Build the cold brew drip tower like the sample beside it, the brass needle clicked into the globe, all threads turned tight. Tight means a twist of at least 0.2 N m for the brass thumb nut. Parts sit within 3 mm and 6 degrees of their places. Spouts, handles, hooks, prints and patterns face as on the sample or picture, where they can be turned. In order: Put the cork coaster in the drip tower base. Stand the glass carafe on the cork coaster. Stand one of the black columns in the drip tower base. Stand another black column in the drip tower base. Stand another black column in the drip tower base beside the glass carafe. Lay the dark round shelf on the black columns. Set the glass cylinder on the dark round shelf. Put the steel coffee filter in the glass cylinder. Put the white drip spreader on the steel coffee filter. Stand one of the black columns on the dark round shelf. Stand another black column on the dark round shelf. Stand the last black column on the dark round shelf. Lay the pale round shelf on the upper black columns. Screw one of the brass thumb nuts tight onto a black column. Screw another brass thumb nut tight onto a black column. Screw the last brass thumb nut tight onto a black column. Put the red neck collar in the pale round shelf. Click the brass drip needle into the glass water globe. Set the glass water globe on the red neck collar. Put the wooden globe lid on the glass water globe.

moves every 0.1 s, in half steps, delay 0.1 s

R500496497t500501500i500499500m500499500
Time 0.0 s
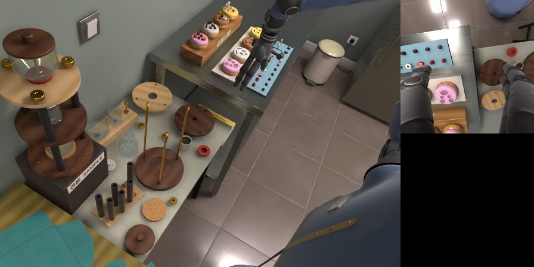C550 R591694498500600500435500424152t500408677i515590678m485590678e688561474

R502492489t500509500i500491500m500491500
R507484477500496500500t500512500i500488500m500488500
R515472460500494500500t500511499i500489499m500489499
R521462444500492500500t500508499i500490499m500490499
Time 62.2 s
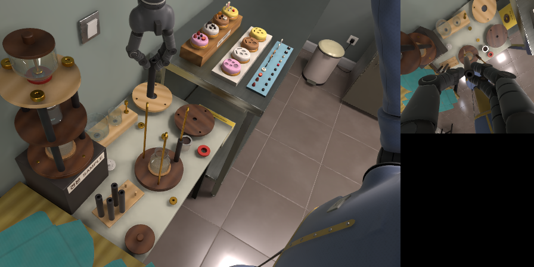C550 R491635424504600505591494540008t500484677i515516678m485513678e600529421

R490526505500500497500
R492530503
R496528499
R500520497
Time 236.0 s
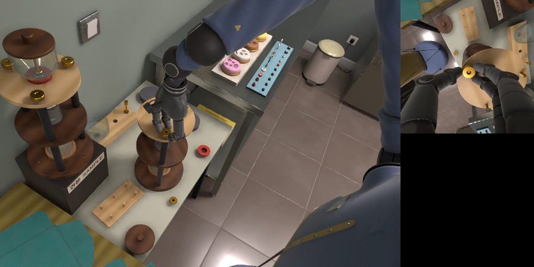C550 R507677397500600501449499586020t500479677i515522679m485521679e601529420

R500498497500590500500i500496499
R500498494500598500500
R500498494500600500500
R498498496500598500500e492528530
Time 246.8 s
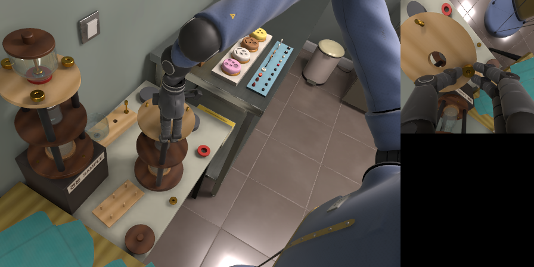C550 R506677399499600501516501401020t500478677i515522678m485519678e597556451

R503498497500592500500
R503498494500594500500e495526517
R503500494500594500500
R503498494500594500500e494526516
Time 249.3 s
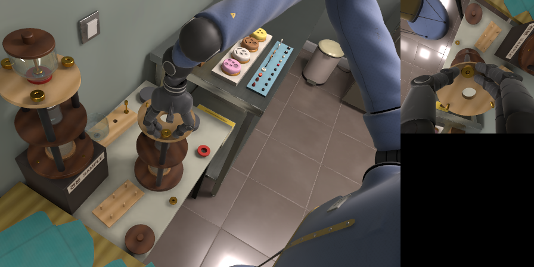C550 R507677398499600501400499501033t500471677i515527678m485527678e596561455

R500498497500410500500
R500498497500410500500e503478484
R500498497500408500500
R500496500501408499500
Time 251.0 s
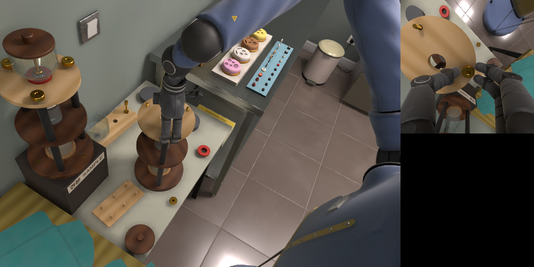C550 R507677398499600500519500402027t500474676i515524678m485523678e599548445

R498496496500504500500t500504500i500496500m500496500
R501496496500506500500t500504500i500496500m500495500
R501498496500508500500t500499500i500501500m500495500
R501498496500522500500t500501500i500499500m500500499
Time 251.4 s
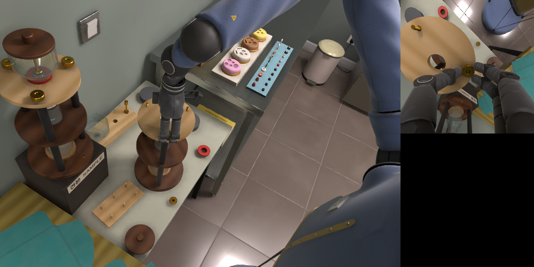C550 R506677398499600500515500401021t500477677i515521678m485519678e599548445

R501500499500538500500t500512496i500492497m500493497
R501500499501546499500t500523491i500483494m500485494e495512509
R503500497501548499500t500531484i500477490m500477490
R501498496501548501500i500477490
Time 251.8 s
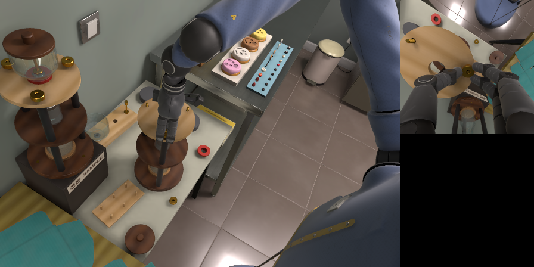C550 R506677399500600500486500401017t500479676i515519677m485517677e598551447

R501498496500546500500t500530485i500477491m500478491
R503498494500530500500i500476490
hold
hold
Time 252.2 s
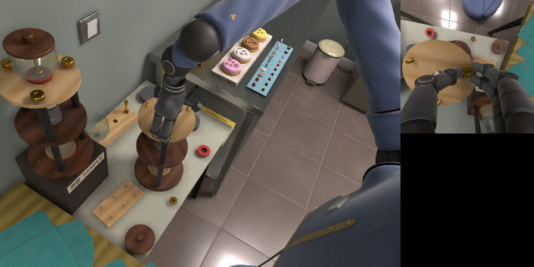C550 R507677399499600500460500408015t500480676i515519677m485516677e598553449

R501498496500502500500
R501498496500508500500e499502499
R503498494500522500500e497504503
R503498494500538500500
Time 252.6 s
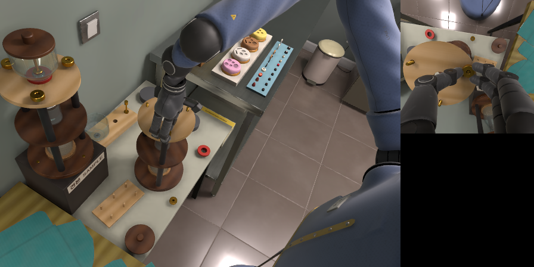C550 R507677399499600500457500410015t500480676i515519677m485516677e598553449

R501498496500546500500
R503498494500548500500
R503498494500548500500e496514507
R501498493500544500500
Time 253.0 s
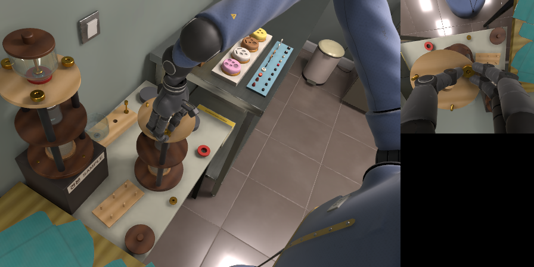C550 R507677399499600501431500428015t500480675i515519677m485516677e598555451

R500498494500526500500
hold
R501498496500502500500
hold
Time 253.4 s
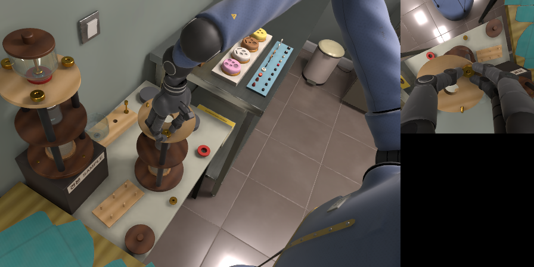C550 R507677398499600500418499443015t500480675i515519677m485516677e597557452

hold
R501498496501504499500
R501498496501508499500
R501498496500518500500
R501498496500528500500
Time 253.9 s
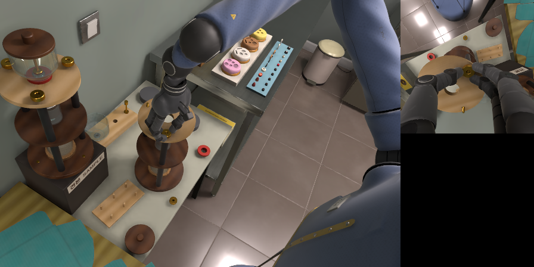C550 R507677398499600501414500449015t500480675i515519677m485516677e597557453

R501498496500534500500
R501498496500534500500e497508506
R501498496500520500500
hold
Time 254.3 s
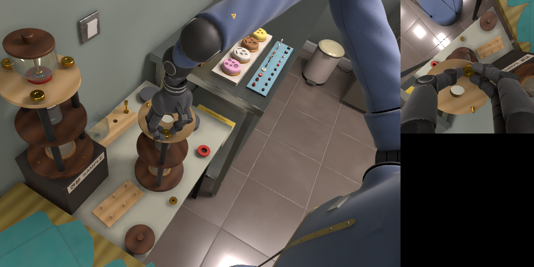C550 R507677398499600500406499467015t500480675i515519677m485516677e597558454

hold
R500498497500502500500t500522490i500482493m500484493
Rt500508497i500494498m500494498
Rt500499500i500501500m500501500
Rt500498500i500502500m500502500
Rt500497500i500503500m500503500
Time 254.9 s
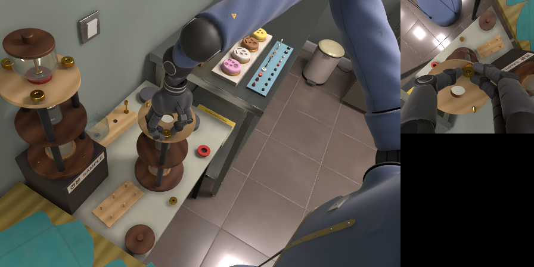C550 R507677398499600500405499468020t500477676i515522677m485518677e597558454

Rt500497500i500503500m500504500
Rt500492500i500508500m500511500
Rt500494500i500508500m500510500
Ri500505501
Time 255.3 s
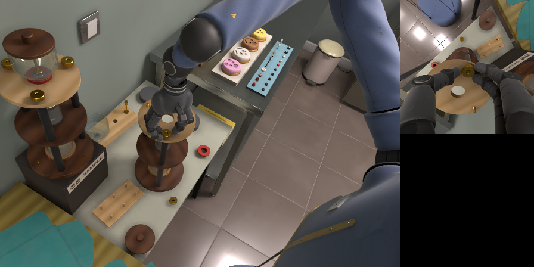C550 R507677398499600500405499469035t500471676i515528677m485527677e597559454

Rt500498501m500503501
hold
Ri500499500
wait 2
R501478496
R500456497
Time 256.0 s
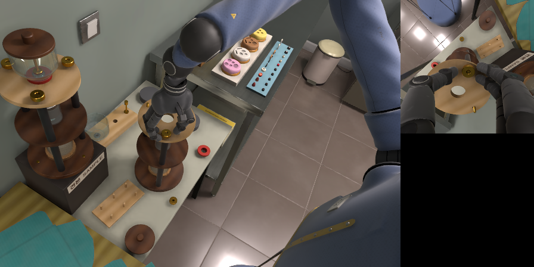C550 R507677398499600500405499469039t500469677i515530678m485530678e597559454

R500436503500494500500
R501426511501484499500e529460483
R502440521503474500500e529464486
R504462528503466500500e527476494
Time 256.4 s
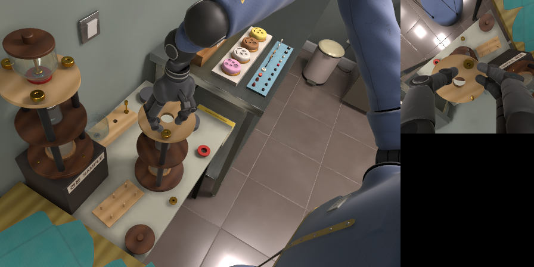C550 R507663400499600501408499461039t500469677i515530678m485530678e604550450

R505478537500464500500e526484502
R505482537500464500500
R508486536501462501500
R509488535503462503500
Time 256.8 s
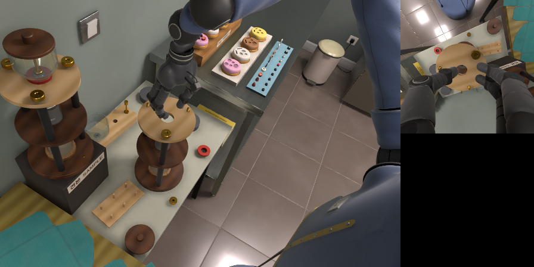C550 R508658408499600501420499440039t500469677i515530678m485530678e608547451

R510494536503464500500
R511498539503464500500
R511500542501464501500e526496510
R515504543501464501500
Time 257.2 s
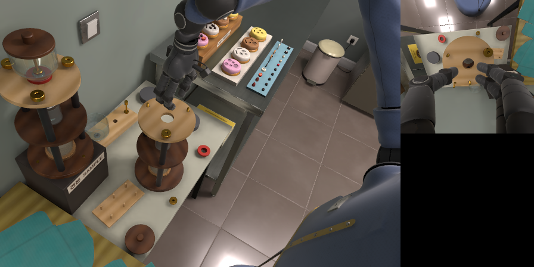C550 R510657417498600501441500419039t500469677i515530678m485530678e614546452

R515508543501462501500
R515512543501462501500
R515514546501464501500
R516518544501464501500e525506517
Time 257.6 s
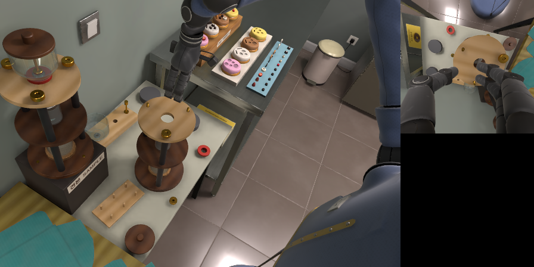C550 R514659428497600501467500406039t500469677i515530678m485530678e620546456

R518522546501464501500e526508518
R519524547501462501500e527512521
R521526548501462501500e525516523
R521530551501464501500e525532538
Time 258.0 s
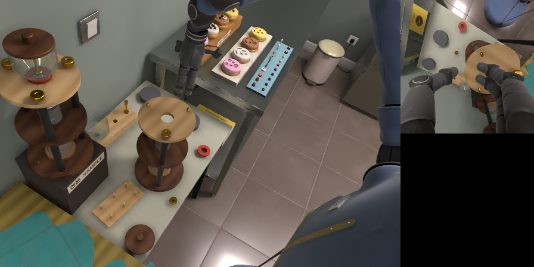C550 R517665439495600500496500400039t500469677i515530678m485530678e626547459

R520536550500464503500e521550548
R518544549500464503500e519548544
R517550547501464501500e514558545
R512556543501464501500e508560545
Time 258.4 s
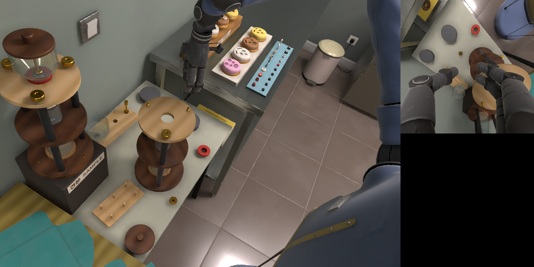C550 R522675452494600498527500404039t500469677i515530678m485530678e633559471

R505570542501464501500e501570547
R501580538501464501500e494578546
R494594530500470500500e482572535
R487600518500476500500e470560524
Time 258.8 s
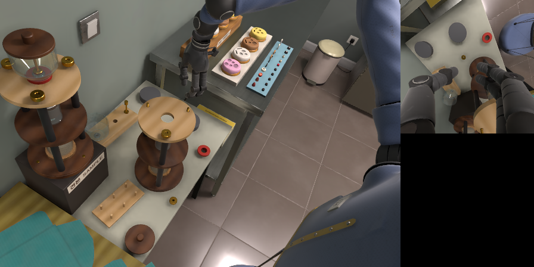C550 R523689461494600497550500413039t500469677i515530678m485530678e632570478

R479600505501482501500e460558518
R474600496501488501500e454558512
R470598486e451560510
R466598480e445564507
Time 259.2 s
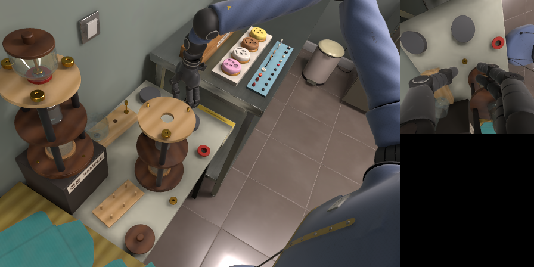C550 R519713464495600496563500422039t500469677i515530678m485530678e623583481

R465598479e444564503
R466596480e448572504
R474592482500500503500e464592513
R482584487e477588514
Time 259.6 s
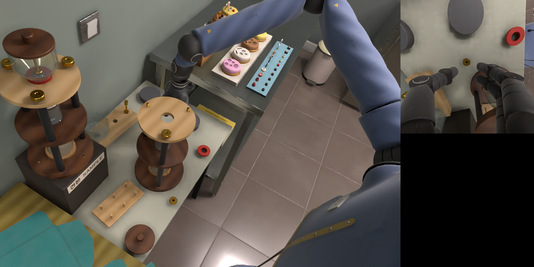C550 R512735460495600496563500422039t500469677i515530678m485530678e610597482

R491564492e481562507
R494538495
R497516494
hold
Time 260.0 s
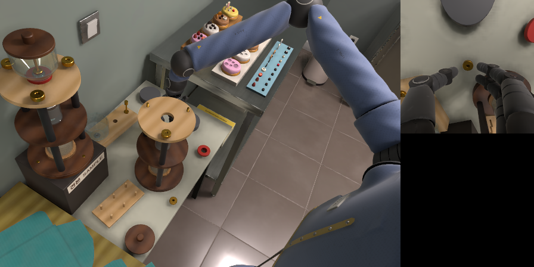C550 R509751459494600496563500422039t500469677i515530678m485530678e606610484

hold
R501498499
hold
hold
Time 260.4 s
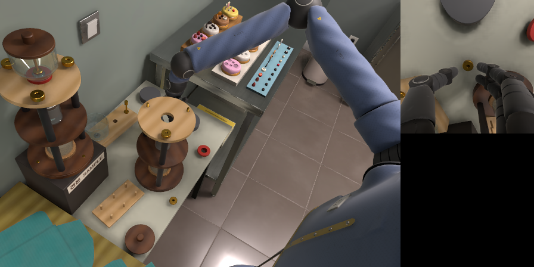C550 R509751459494600496563500422039t500469677i515530678m485530678e606610484

R501512499
R501530499501500499500
R501536499
R499530499
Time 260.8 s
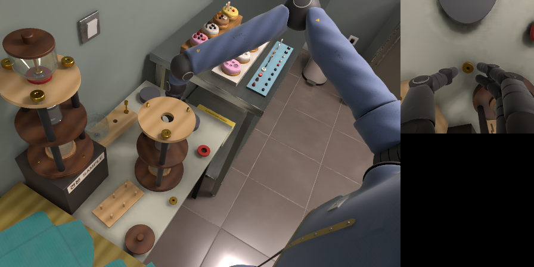C550 R509755459495600496563500422039t500469677i515530678m485530678e605613484

R501516499
hold
hold
hold
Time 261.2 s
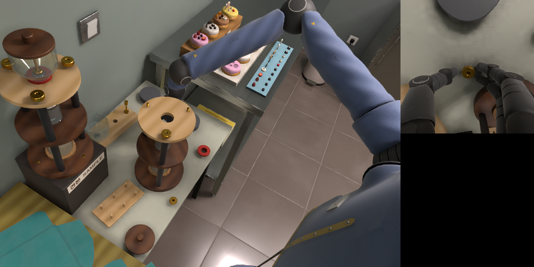C550 R509759459495600496563500422039t500469677i515530678m485530678e604616484

hold
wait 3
R499496499
hold
hold
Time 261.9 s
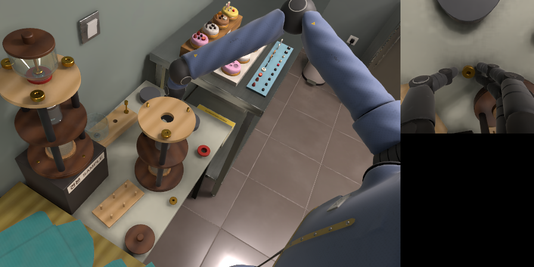C550 R509759459495600496563500422039t500469677i515530678m485530678e604616484

hold
Rt500506500i500495500m500494500
hold
Rt500506500i500495500m500494500
Rt500506500i500495500m500494500
Rt500506500i500495500m500494500
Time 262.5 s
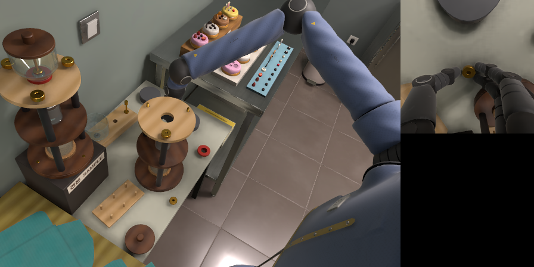C550 R509759459495600496563500422028t500474677i515525678m485525678e604616484

Rt500506500i500495500m500494500
Rt500501500i500494500m500499500
Rt500503498i500498499m500497498
Rt500507497i500496498m500495498
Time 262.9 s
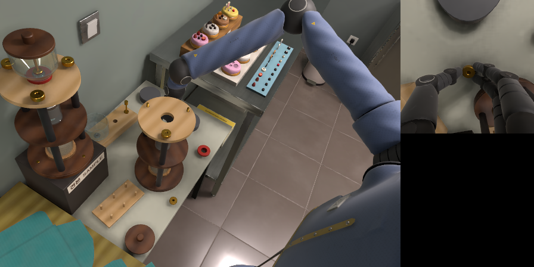C550 R509759459495600496563500422021t500478678i515521679m485521679e604616484

Ri500497498
hold
hold
R501478499m500495498
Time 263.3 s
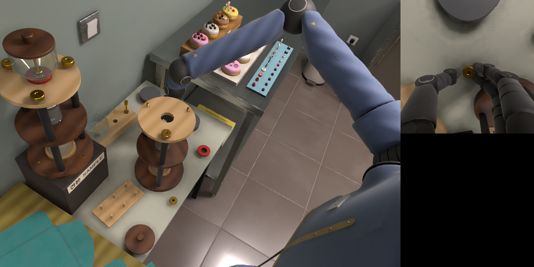C550 R509759459495600496563500422020t500479677i515521678m485521678e604616484

R503456500500498500500
R507434501500488500500e517456499
R511420502500478500500e520444496
R514412505500470500500t500507497i500495498m500494498e527452500
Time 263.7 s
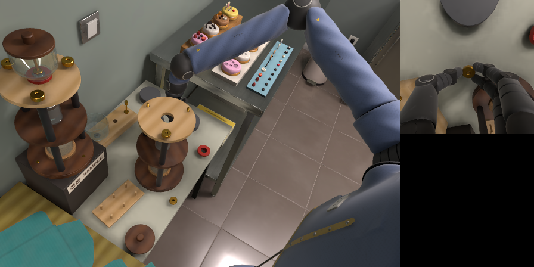C550 R510751460495600496566500425019t500479677i515521678m485521678e607610484

R517416508499464499500t500508497i500494498m500493498e537474509
R522418509499462499500e533472505
R522420506500462497500
R518414500501464499500
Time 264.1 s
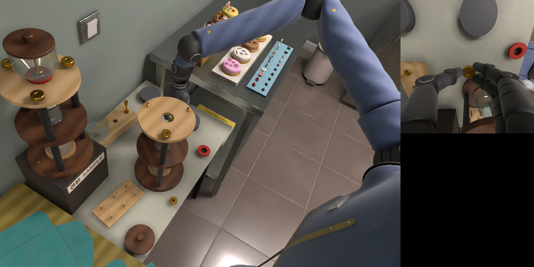C550 R514733462496600494583500444019t500479676i515521678m485521678e615600485

R520412496500464500500
R521410495499462499500
R522410493500462497500e517438481
R521406486500462497500e517434478
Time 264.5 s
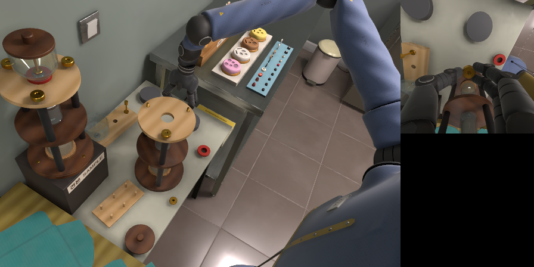C550 R518714462498600493596500471019t500479676i515521678m485521678e621587483

R522404479500464497500e520438478
R521404471500464497500e520440475
R519404464500462497500e517440472
R515412457500462497500e510444471
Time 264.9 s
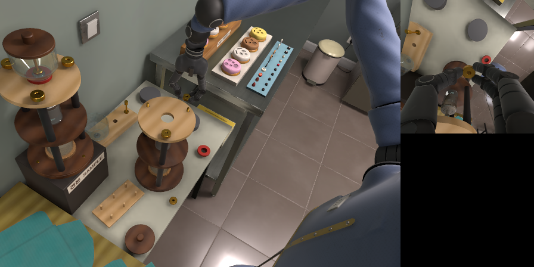C550 R524691457501600493600499503019t500479676i515521678m485521678e628569476

R509422451499464499500e501450469
R504432447500464497500
R500438446500462497500
R496442442499462499500
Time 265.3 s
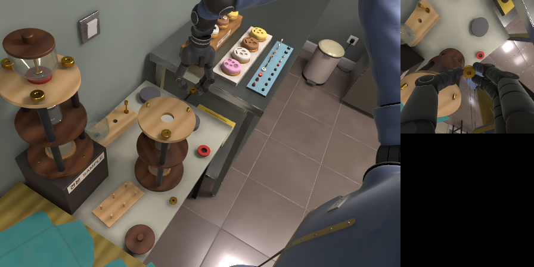C550 R526674446504600494595498531019t500479676i515521678m485521678e628557468

R493448439500464500500
R491454438501464499500
R490462437500464497500
R490488442499468499500e472482475
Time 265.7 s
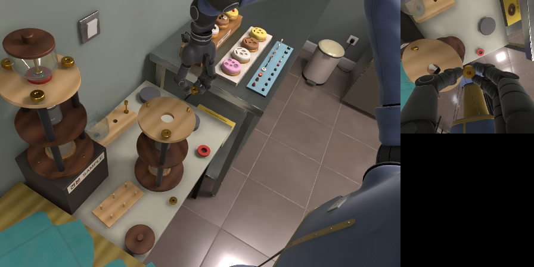C550 R524664434506600496582497557019t500479676i515521678m485521678e623549460

R491516454500474500500e474498487
R494532473500486500500e477514501
R500532492e486520512
R501518499e495514512
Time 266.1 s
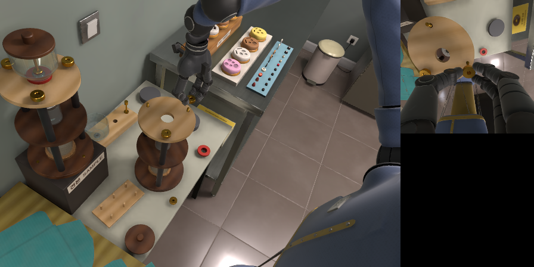C550 R523667426507600497572497569019t500479676i515521678m485521678e619549458

hold
hold
hold
hold
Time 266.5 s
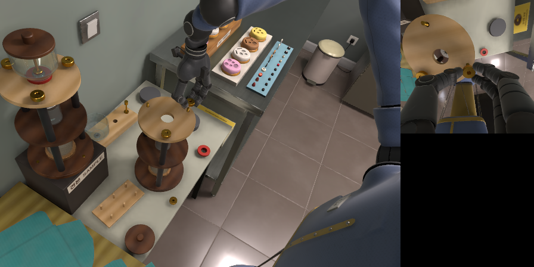C550 R523669426507600497572497569019t500479676i515521678m485521678e619550459

hold
R500506497499500501500
R500514494
R501514496
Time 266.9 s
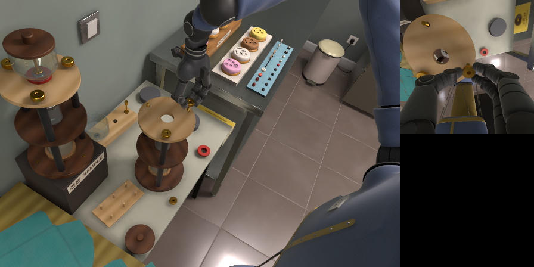C550 R523671426506600496572498569019t500479676i515521678m485521678e619552460

R500512497
R498512496
R500512497
R501512496
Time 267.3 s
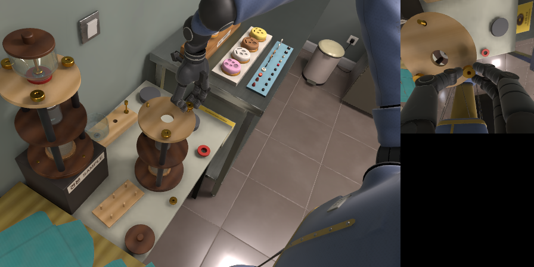C550 R522674426506600496572498569019t500479676i515521678m485521678e617553461

R501510496
hold
hold
R503500494502502504500
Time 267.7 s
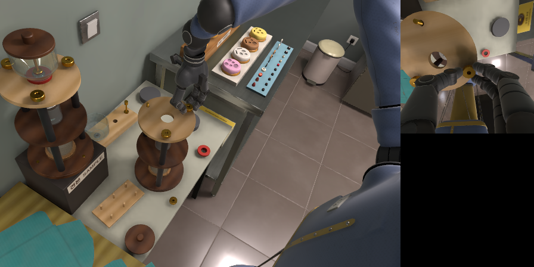C550 R522676426506600496572498569019t500480676i515521678m485520678e617554461

R503498494503504508500t500505499i500495499m500495499
R503498494506504508500t500504499i500496499
R503500494506508508500m500496499
R501500496503526506500t500504499i500497499m500497499
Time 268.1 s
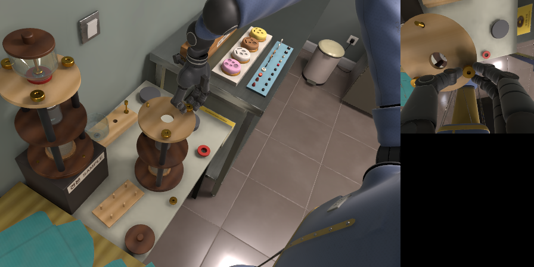C550 R522676426501600500574500567019t500479677i515521678m485520678e620554463

R501500496501546501500e500512508
R501500499500570500500
R501498499500588500500e498522517
R503500500500594500500t500503499
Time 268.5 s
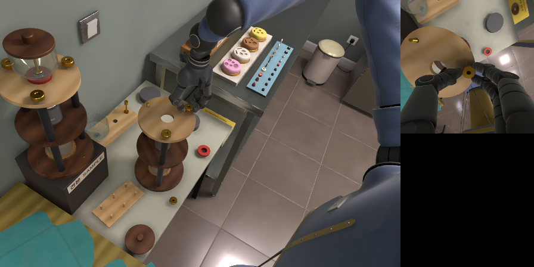C550 R522676426499600500595501530019t500479677i515521678m485520678e621557465

R504500498500596500500t500504499i500498500m500498500e498524517
R504500498499596499500
R504498498500596500500e499524516
R506500497500596500500
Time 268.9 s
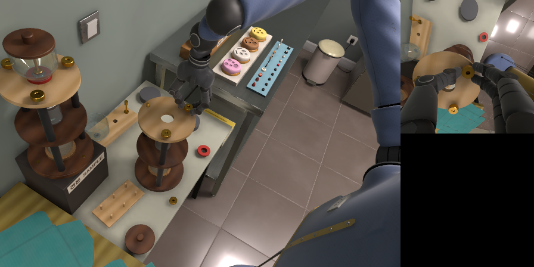C550 R523676427499600500591501458020t500477677i515520678m485520678e621562469

R506500497500596500500i500500499e498522514
R506498497499596499500
R505498494499596499500
R505498494501596499500e496520510
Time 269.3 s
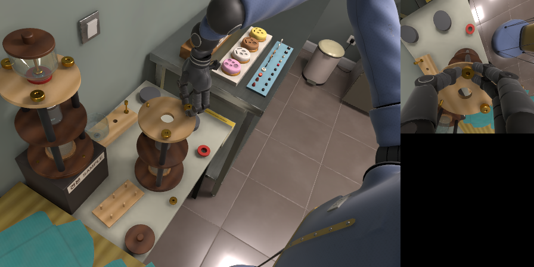C550 R523676427499600500548501412020t500477677i515520677m485520678e621565471

R505498494501594499500e496516507
R505498494500592500500e499518510
R505498494500592500500e499520513
R504498493499592499500e498522511
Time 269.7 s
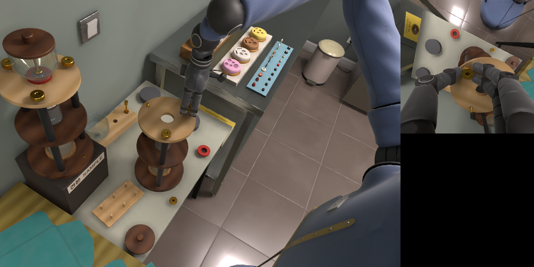C550 R524676427499600501469500405020t500478677i515519677m485521679e621569474

R504498493499590499500e496520510
R504498493500590500500e499504501
R502498491500588500500e500486492
R502498491500590500500e500492494
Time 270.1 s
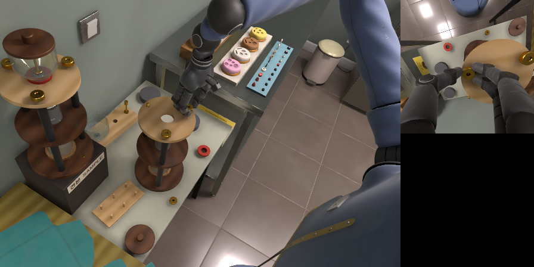C550 R524676426499600500420499440020t500479677i515520677m485523679e620571474

R502498491499592499500e496510504
R501500493499592499500e495520509
R498500496500590500500t500502499m500493498
R500498494500584500500e497506503
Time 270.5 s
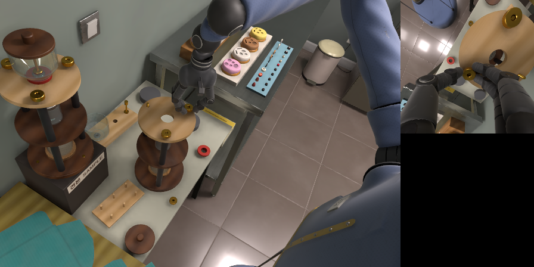C550 R524676425499600500400499506020t500480677i515520677m485525679e620570474

R500498494500570500500e501476487
R501498496500548500500e503466481
R503498497500522500500
R503498497
